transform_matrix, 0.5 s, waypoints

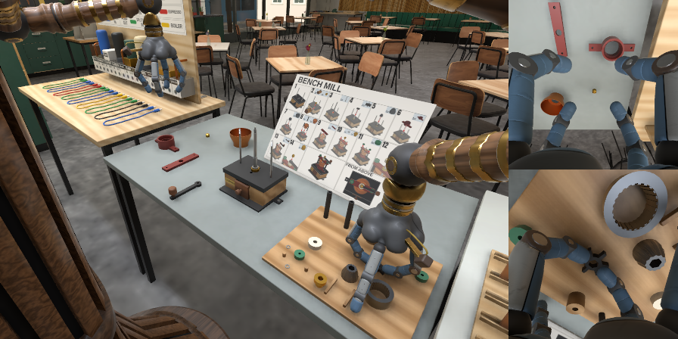R 462 -429 793, 0 0 -100, -6 100 0, 22, tips 0 -20 164, 137 0 165, 0 22 164, -136 0 165. L 500 460 1049, 0 0 -100, -71 71 0, 88, tips 0 54 179, 54 0 179, 0 -54 179, -53 0 179. Base. Camera -72 -517 1343, 64 57 -52, 67 -74 0
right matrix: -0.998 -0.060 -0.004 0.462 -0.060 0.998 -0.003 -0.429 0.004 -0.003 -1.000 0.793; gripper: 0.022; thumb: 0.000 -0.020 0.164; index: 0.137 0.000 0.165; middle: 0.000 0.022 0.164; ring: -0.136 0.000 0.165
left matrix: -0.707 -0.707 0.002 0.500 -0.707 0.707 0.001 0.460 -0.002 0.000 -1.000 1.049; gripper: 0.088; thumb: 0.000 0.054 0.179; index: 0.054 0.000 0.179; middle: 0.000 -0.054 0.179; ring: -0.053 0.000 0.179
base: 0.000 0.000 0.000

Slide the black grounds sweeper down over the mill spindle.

right matrix: -0.998 -0.060 -0.004 0.462 -0.060 0.998 -0.003 -0.428 0.004 -0.003 -1.000 0.811; gripper: 0.008; thumb: 0.000 -0.010 0.156; index: 0.123 0.000 0.173; middle: 0.000 0.006 0.153; ring: -0.120 0.000 0.175
left matrix: -0.707 -0.707 0.002 0.500 -0.707 0.707 0.001 0.460 -0.002 -0.001 -1.000 1.049; index: 0.053 0.000 0.179; ring: -0.054 0.000 0.179
